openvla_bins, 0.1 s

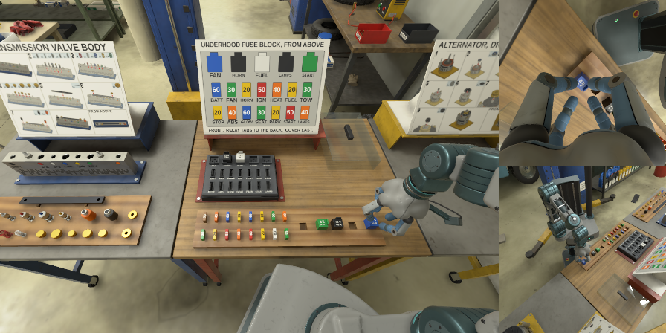R 378 144 616, 0 58 81, -100 1 -1, 33, tips 0 -26 158, 25 0 157, 0 26 158, -26 0 158. Base. Head 29 54. Camera 676, 0 -58 -81

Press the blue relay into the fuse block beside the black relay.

128 128 129 128 128 128 53 128 128 128 128 128 128 128 128 128 128 128 128 128 128 128 128 128
